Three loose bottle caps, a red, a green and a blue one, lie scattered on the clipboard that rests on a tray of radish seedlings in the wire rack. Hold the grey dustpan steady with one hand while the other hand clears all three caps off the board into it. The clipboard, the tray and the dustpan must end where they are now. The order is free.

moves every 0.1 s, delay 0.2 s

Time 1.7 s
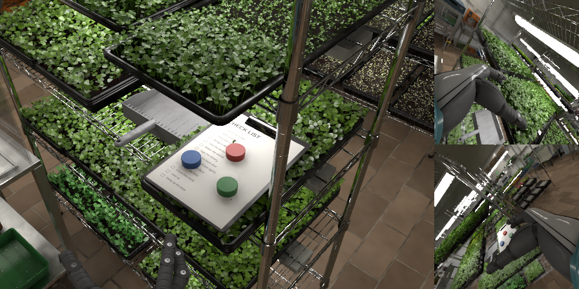C544 R474611318467509594593521530096t515488623i521606624m504606625e423648230 L430579436583515554555488418096t515512623i521394624m504394625e354553432

hold
L500501500
L501505499498501502500
L503513497495502505500
L505521495492503508500e504500501
L507529492489504512500e506500500
L506537488486506514500e507501502
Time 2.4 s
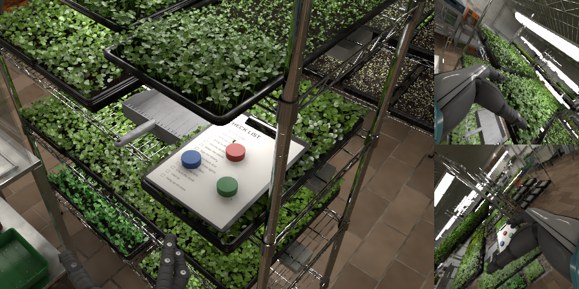C544 R474611318467509594593521530096t515488623i521606624m504606625e423648230 L431582435583519552554487417096t515512623i521394624m504394625e354554432

L505545483483507516500e509503503
L502551478479508519500e510503504
L498554470475508520500e511504505
L493554462472508520500e513505506
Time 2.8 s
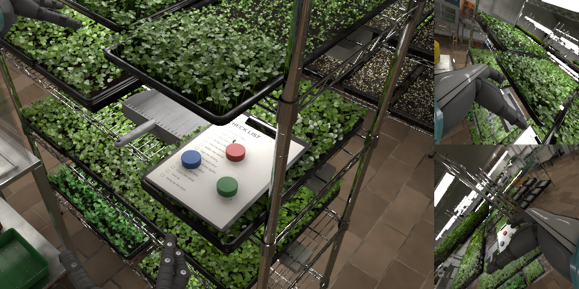C544 R474611318467509594593521530096t515488623i521606624m504606625e423648230 L433599429581545539551480416096t515512623i521394624m504394625e358554433

L489553453468508521500e514506506
L485549445465508520500e514507507
L482542438462506519500e515508507
L480531433460503518500e515509508
